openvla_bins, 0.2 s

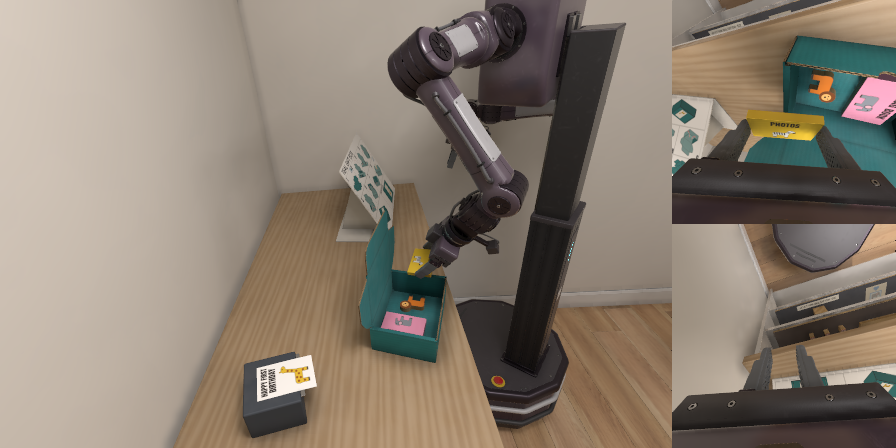R 448 -238 1374, -14 82 56, -27 51 -82, 30. L 224 90 885, -35 53 77, -38 67 -63, 82. Base. Camera 1494, -11 -86 -50

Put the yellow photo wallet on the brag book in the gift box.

128 128 128 128 128 128 69 114 153 105 116 118 138 176 128 128 128
